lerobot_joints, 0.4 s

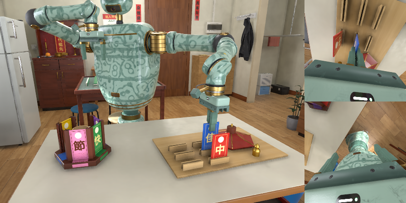R joints 119 15 -79 123 -101 113 -107, 285 -17 336, 0 0 -100, 0 -100 0, 110. L joints 94 92 -100 93 116 -89 -20, 370 578 115, 1 -1 -100, -73 -69 0, 3. Torso joints 304. Base. Camera 1059 694 403, -86 -43 -28, -45 89 0
{"right_j1.pos": 119.3, "right_j2.pos": 15.2, "right_j3.pos": -78.6, "right_j4.pos": 122.9, "right_j5.pos": -101.2, "right_j6.pos": 113.3, "right_j7.pos": -106.9, "right_grip.pos": 100, "left_j1.pos": 94.0, "left_j2.pos": 92.2, "left_j3.pos": -100.0, "left_j4.pos": 92.9, "left_j5.pos": 116.3, "left_j6.pos": -89.4, "left_j7.pos": -19.8, "left_grip.pos": 3, "t1.pos": 304.3, "forward.pos": 0.0, "left.pos": 0.0, "turn_left.pos": 0.0}

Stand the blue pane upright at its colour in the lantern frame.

{"right_j1.pos": 119.3, "right_j2.pos": 15.3, "right_j3.pos": -78.6, "right_j4.pos": 122.9, "right_j5.pos": -101.3, "right_j6.pos": 113.3, "right_j7.pos": -106.9, "right_grip.pos": 100, "left_j1.pos": 98.0, "left_j2.pos": 89.6, "left_j3.pos": -91.6, "left_j4.pos": 98.8, "left_j5.pos": 123.5, "left_j6.pos": -106.0, "left_j7.pos": -12.7, "left_grip.pos": 0, "t1.pos": 304.3, "forward.pos": 0.0, "left.pos": 0.0, "turn_left.pos": 0.0}
